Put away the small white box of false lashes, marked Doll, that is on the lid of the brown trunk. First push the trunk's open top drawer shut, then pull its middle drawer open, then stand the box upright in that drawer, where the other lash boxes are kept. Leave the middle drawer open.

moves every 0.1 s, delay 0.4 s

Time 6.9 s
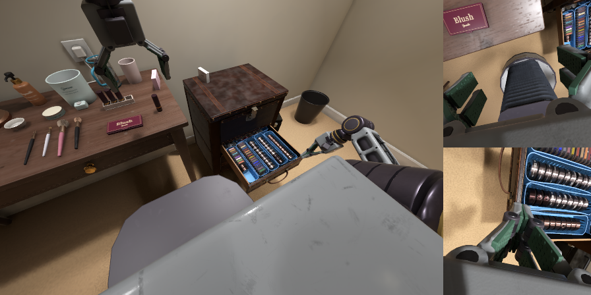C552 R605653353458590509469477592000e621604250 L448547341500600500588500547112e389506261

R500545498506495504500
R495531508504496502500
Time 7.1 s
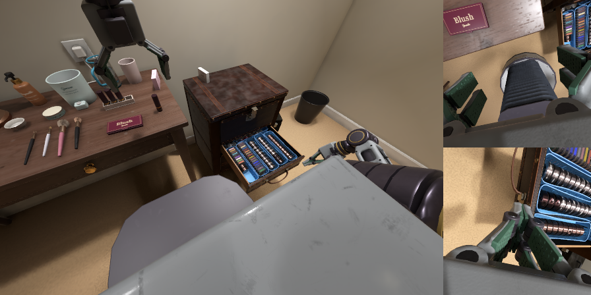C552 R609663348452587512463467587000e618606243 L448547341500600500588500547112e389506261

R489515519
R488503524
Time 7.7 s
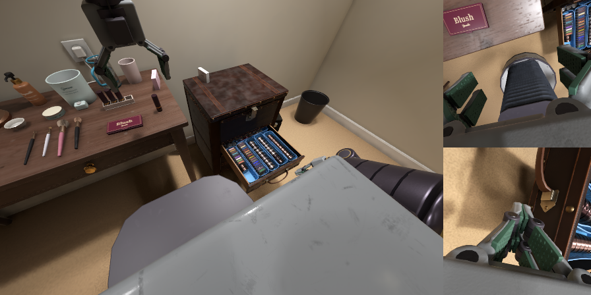C552 R608686350443581516458455579000e611614248 L448547341500600500588500547112e389506261

R484498531506503498500 L500499499
R480497538509504497500
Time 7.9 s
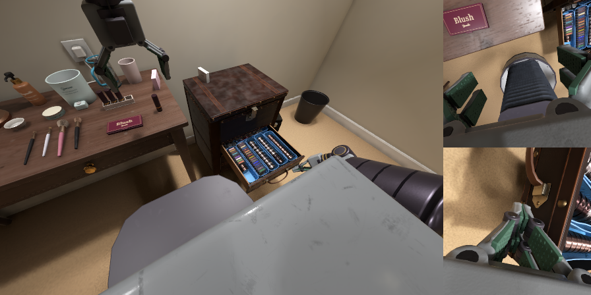C552 R605686355443581516458455579000e611615251 L448548341500600500588500547112e389506261

R477497545510505497500
R475496549511506496500
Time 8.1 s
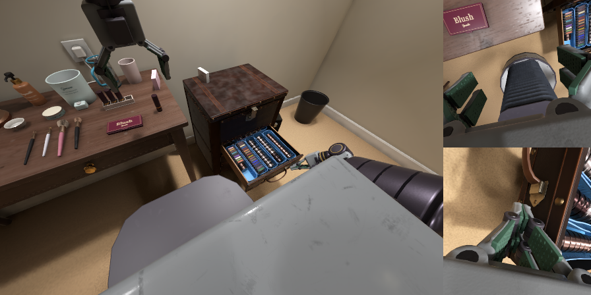C552 R603686359444581517459455579000e611616254 L448547341500600500588500547112e389506261

R475495549512506496500
R475496548512506496500
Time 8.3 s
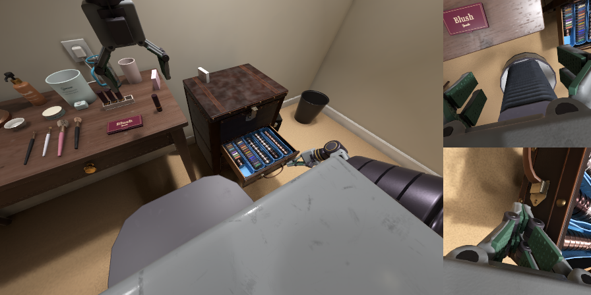C552 R600687366446581521460452578000e610617257 L448547341500600500588500547112e389506261

R475496548511506496500
R475496548511506496500
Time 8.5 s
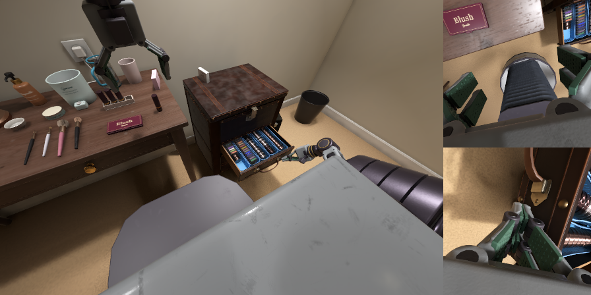C552 R595687376449581529461448576000e607619261 L448548341500600500588500547112e389506261

R476496547511506497500
R477497543511506497500
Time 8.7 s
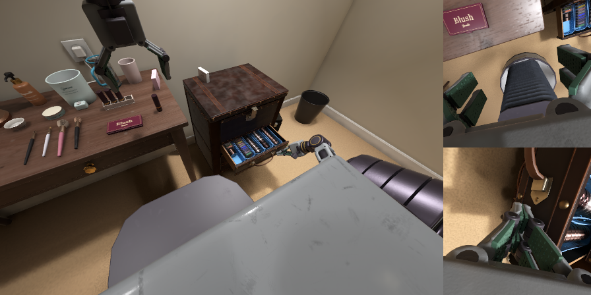C552 R590686386453580538463443574000e605622265 L448548341500600500588500547112e389506261

R480497538509505497500
R484497529507503497500
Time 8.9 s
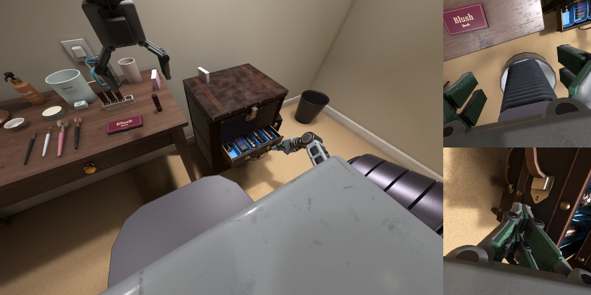C552 R584686396457578546464439571000e601624270 L449548341500600500588500547112e389506261

R489497520505502498500
R494498510503501499500e490503507
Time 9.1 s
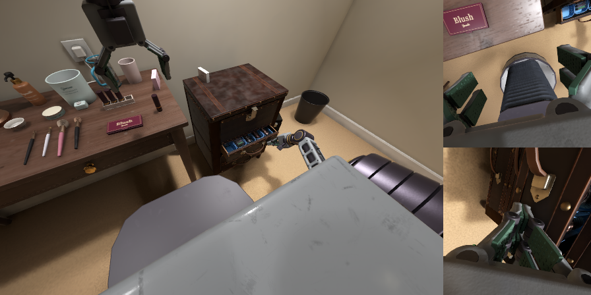C552 R579686407461575553466434568000e598626275 L449548341500600500588500547112e389506261

hold
hold
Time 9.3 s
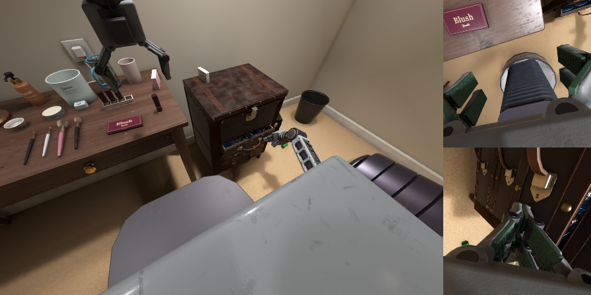C552 R576686413464573558467432565000e594627280 L449548341500600500588500547112e389506261

hold
R499498501
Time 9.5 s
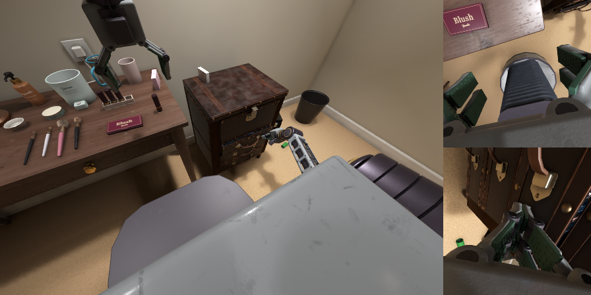C552 R573686418467571561467430563000e592627283 L449548341500600500588500547112e389506261

R498498503
R497498504
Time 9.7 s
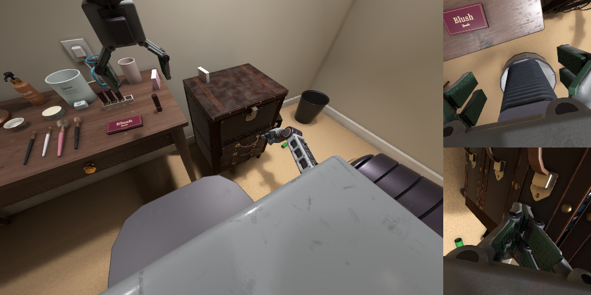C552 R573686418467571562467430563000e590628283 L449547341500600500588500547112e389506261

R497498505
R497498505
R497498504
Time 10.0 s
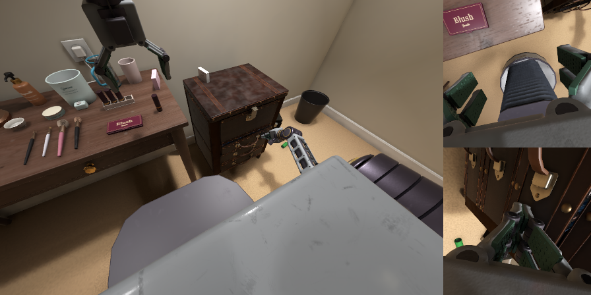C552 R573686419467571562467430563000e590628284 L449547341500600500588500547112e389506261

R497498504
R497498505
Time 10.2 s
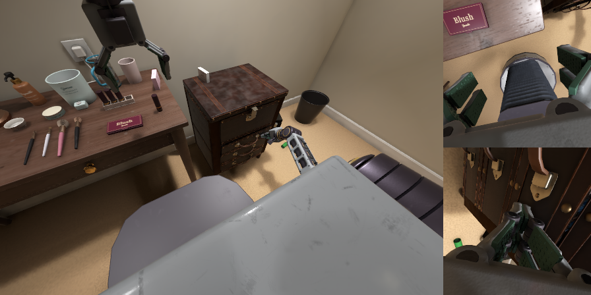C552 R573686420467571562467430563000e590628285 L449547341500600500588500547112e389506261

R497498505
R500498499
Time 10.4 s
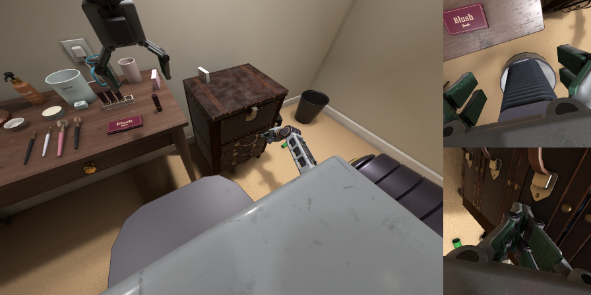C552 R572686421467571562467430563000e590628286 L449548341500600500588500547112e389506261

R500498499
hold
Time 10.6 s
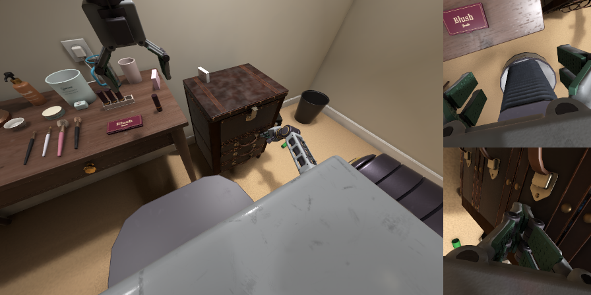C552 R572686422467571562467430563000e589628286 L449548341500600500588500547112e389506261

hold
hold
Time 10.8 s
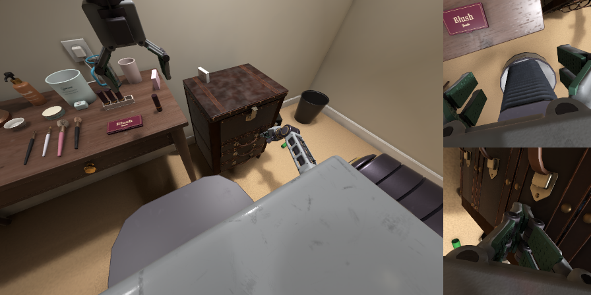C552 R571686422467571562467430563000e589628287 L449547341500600500588500547112e389506261

R499499500
R500499499500500500540
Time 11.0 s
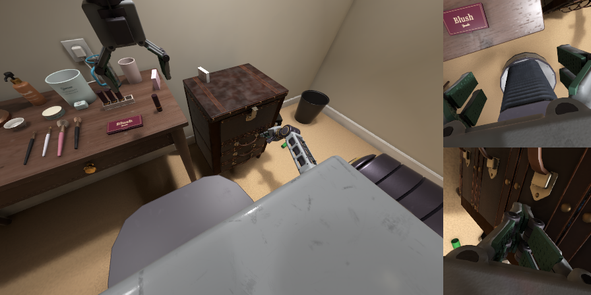C552 R572686422467571562467430563000e589628287 L449548341500600500588500547112e389506261

R503502493
R506506484
R507511474
R505515466499500499500
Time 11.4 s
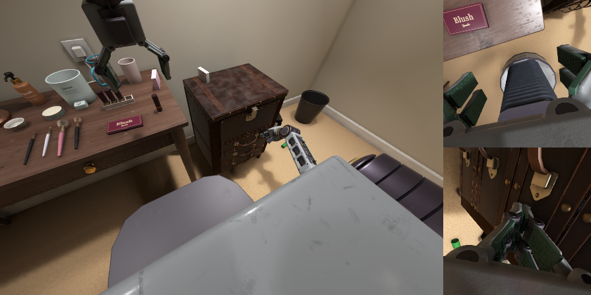C552 R572686422467571562467430563000e589628287 L449548341500600500588500547112e389506261

R491518463498500499500
R476519465497501498500e488509474
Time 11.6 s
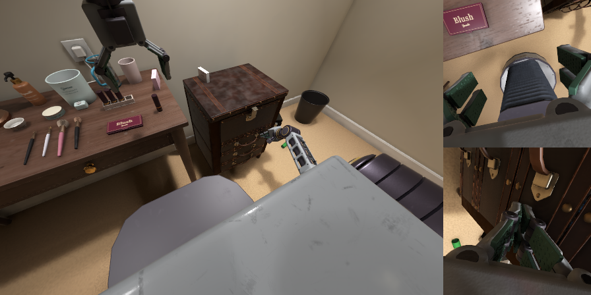C552 R572686421467571562467430563009e590628286 L449548341500600500588500547112e389506261

R464519470496501498500e481511479
R459517474496500498500e479510485
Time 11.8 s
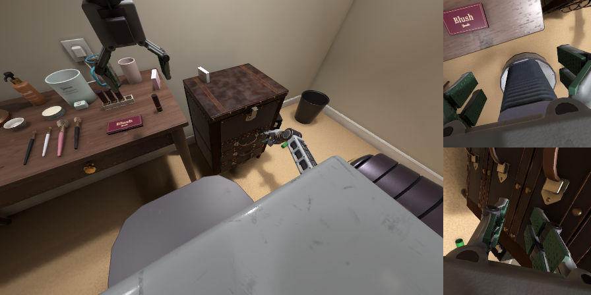C552 R574689416467571562467430563040e591628281 L449548341500600500588500547112e389506261

R459516477496500497500e479509488
R460516480496500498500e478508492
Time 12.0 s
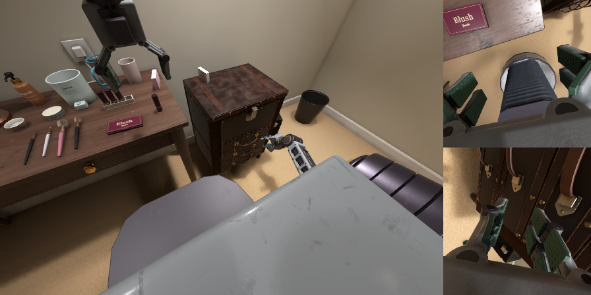C552 R572693408467572561466431564040e591629274 L449547341500600500588500547112e389506261

R468518494497500499500e479507505
R478520509
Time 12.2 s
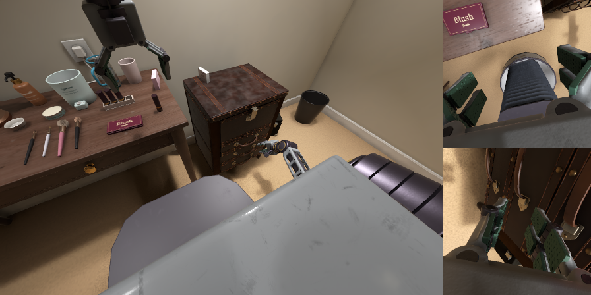C552 R565697401469574559466433566040e587632269 L449547341500600500588500547112e389506261

R486519514
R493514512
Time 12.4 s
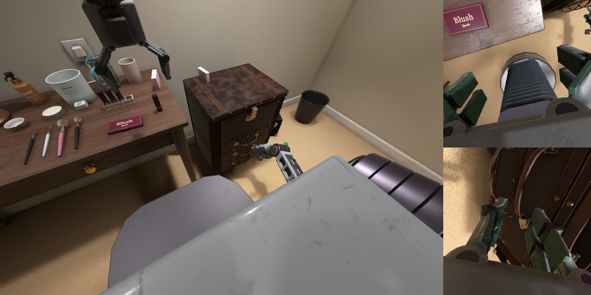C552 R556701396471577557464436568040e583634266 L449548341500600500588500547112e389506261

R495511509
R496508508
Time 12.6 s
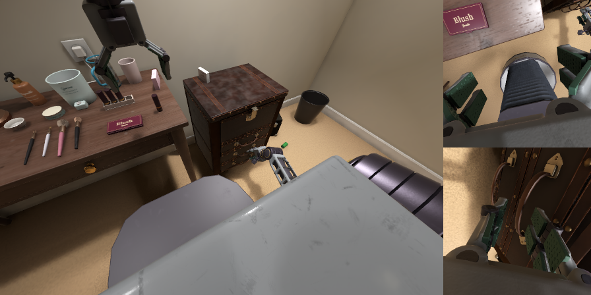C552 R549705395471578555464438570040e578635266 L449547341500600500588500547112e389506261

R498505504
R499500501
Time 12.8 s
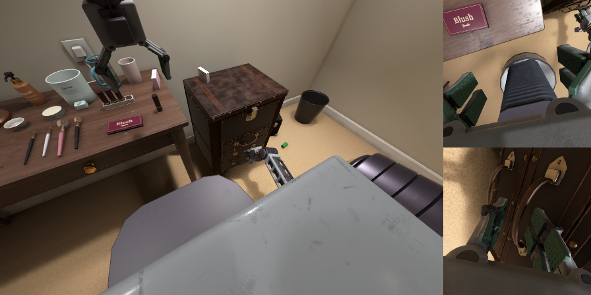C552 R546710398471579555464438570040e576636271 L449548341500600500588500547112e389506261

hold
R500498499500500499460
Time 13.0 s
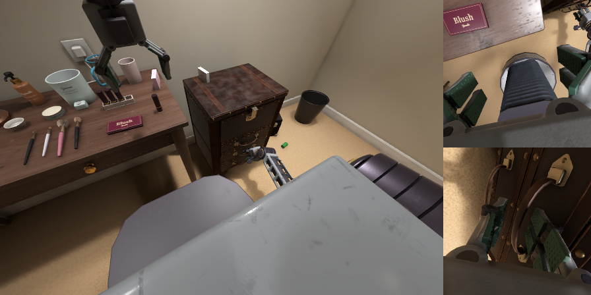C552 R544713400471578555464438570040e574636274 L449548341500600500588500547112e389506261

hold
R499498500500500500500
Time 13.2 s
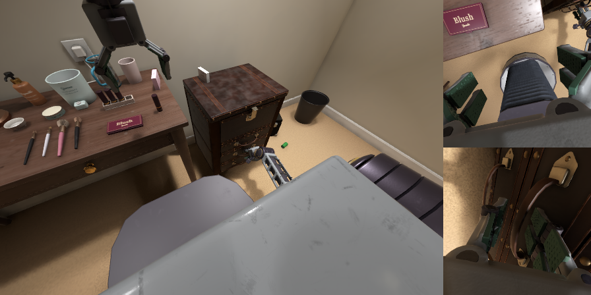C552 R544715401471579555464438570040e574636276 L449547341500600500588500547112e389506261

hold
R500500499
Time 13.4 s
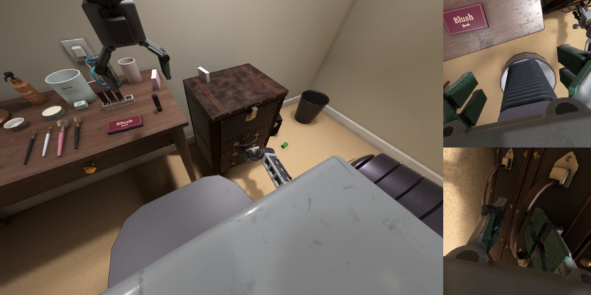C552 R544715401471579555464438570040e574636276 L449547341500600500588500547112e389506261

hold
hold
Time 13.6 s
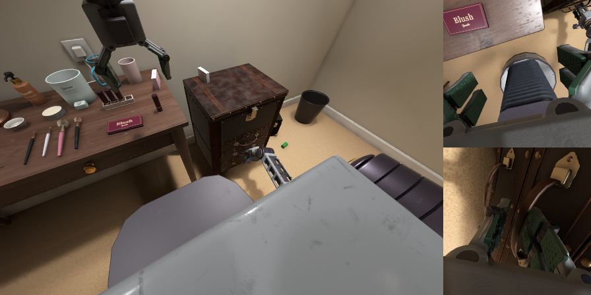C552 R544715401472579555463439570024e574636276 L449547341500600500588500547112e389506261

hold
R501500497
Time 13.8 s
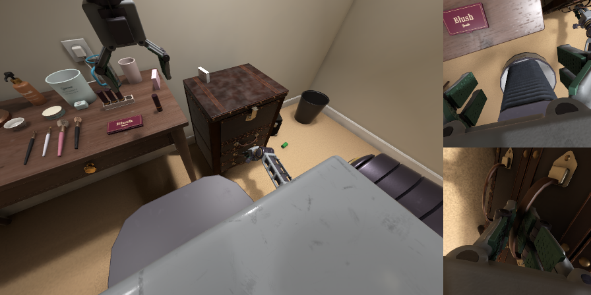C552 R544714402472579555464438570015e573636276 L449547341500600500588500547112e389506261

R503500494
R506500488
R508500483
R511500478
R514500472
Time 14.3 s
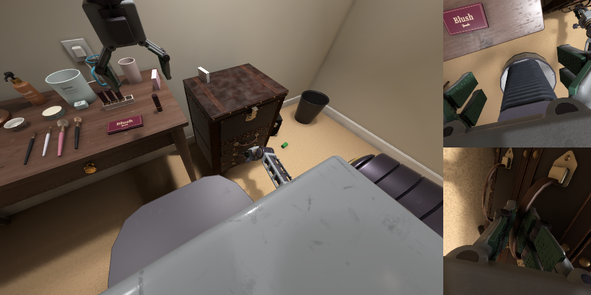C552 R544714402472579555464439570014e573636276 L449548341500600500588500547112e389506261

R518500464
R522500458
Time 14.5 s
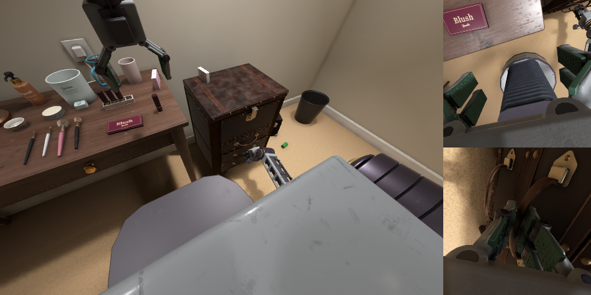C552 R545714400472579555464439570014e575636274 L449548341500600500588500547112e389506261

R523500455
R523500455
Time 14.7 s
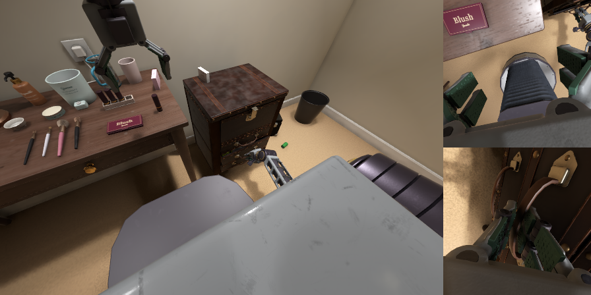C552 R547714396472579555464439570014e577635270 L449548341500600500588500547112e389506261

R523500455
R523500454
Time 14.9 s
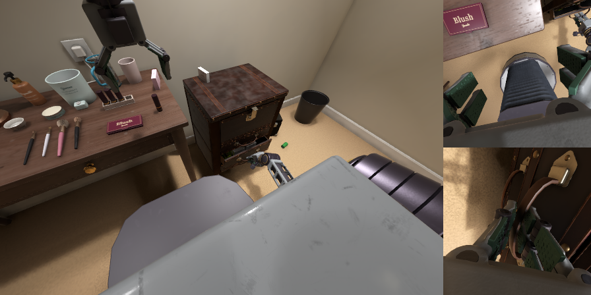C552 R551714388472579555464439570014e580634263 L449547341500600500588500547112e389506261

R524500454
R523500454
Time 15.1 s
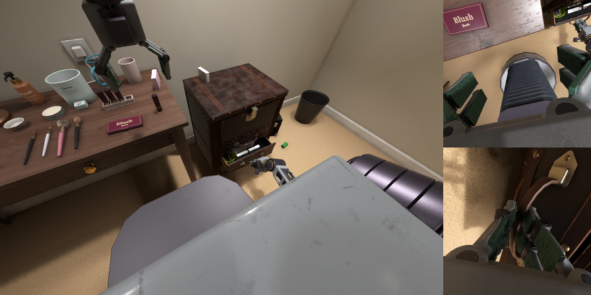C552 R555714379472579555464438570014e585632255 L449547341500600500588500547112e389506261

R523500454
R523499455
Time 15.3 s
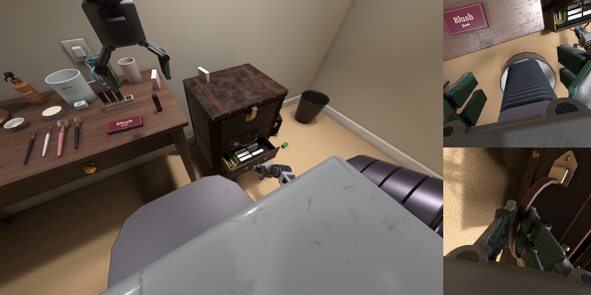C552 R560714370472579555464438570015e590629247 L449547341500600500588500547112e389506261

R521499458
R517499464
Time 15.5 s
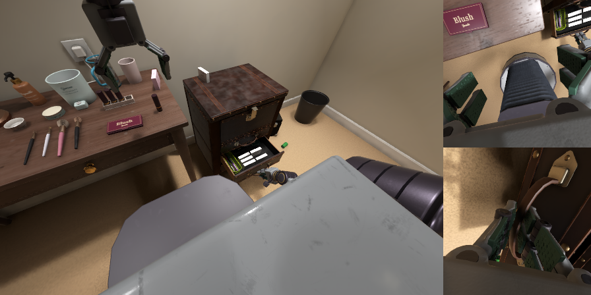C552 R565714361472579555464438570015e594624239 L449547341500600500588500547112e389506261

R513499471
R509499479
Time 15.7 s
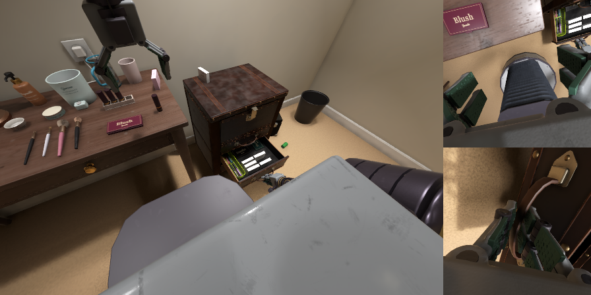C552 R569714354472578555464438570015e599619233 L449547341500600500588500547112e389506261

R505499486500499500528
R502499492
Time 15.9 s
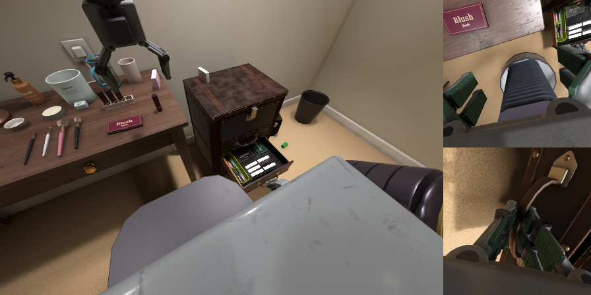C552 R575714342472579555464438570015e604613228 L449547341500600500588500547112e389506261

hold
hold
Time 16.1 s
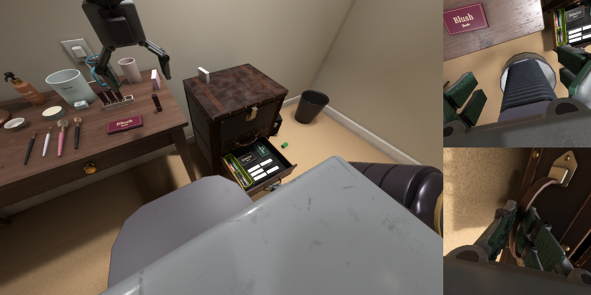C552 R578715337472579555464438570015e607608226 L449547341500600500588500547112e389506261

hold
hold
